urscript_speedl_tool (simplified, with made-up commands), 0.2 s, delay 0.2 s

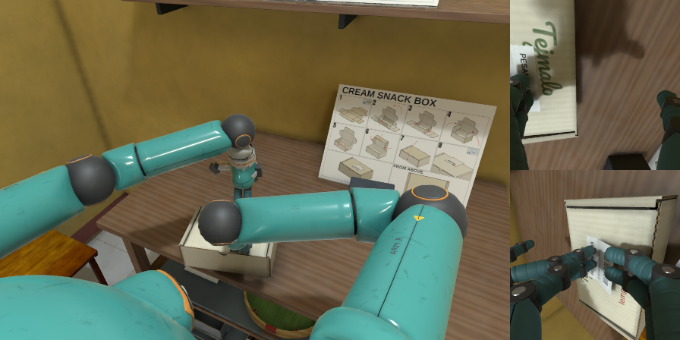R -43 552 527, 11 75 65, -14 66 -73, 25, tips 0 -24 146, 12 19 147, -12 17 146. L -38 572 648, 5 98 20, 20 -21 96, 126, tips 0 75 145, 12 -75 146, -12 -74 146. Base. Camera 676, -2 59 80, 100 4 0

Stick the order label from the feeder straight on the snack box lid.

right: speedl(in_tool([0.190, -0.026, -0.085, -0.70, -0.28, 0.07]), a=5)
right: rq_move(214)
right: set_thumb([0.000, 0.000, 0.000])
right: set_index([0.000, 0.000, 0.000])
right: set_middle([0.000, 0.000, 0.000])
left: speedl(in_tool([0.000, 0.000, 0.000, 0.00, 0.00, 0.00]), a=5)
left: rq_move(0)
left: set_thumb([0.000, 0.000, 0.000])
left: set_index([0.000, 0.005, -0.002])
left: set_middle([0.000, 0.006, -0.001])
set_base([0.000, 0.000, 0.00])
